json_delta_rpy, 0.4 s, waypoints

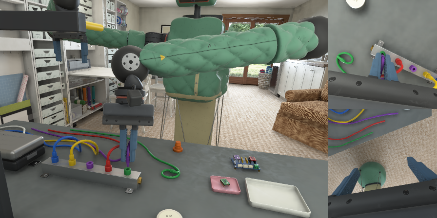R 650 -353 259, 0 0 -100, 0 -100 0, 110. L 919 32 73, 25 9 -96, 35 -94 0, 8. Camera 1301 242 316, -91 -30 -28, -33 94 4

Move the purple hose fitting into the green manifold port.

{"right": {"position": {"x": 0.4, "y": -0.6, "z": -0.5}, "rotation": {"roll": 0.0, "pitch": 0.1, "yaw": 0.1}}, "left": {"position": {"x": 0.5, "y": -0.9, "z": -1.8}, "rotation": {"roll": 0.0, "pitch": 0.0, "yaw": -0.1}, "grip": 0.00}}
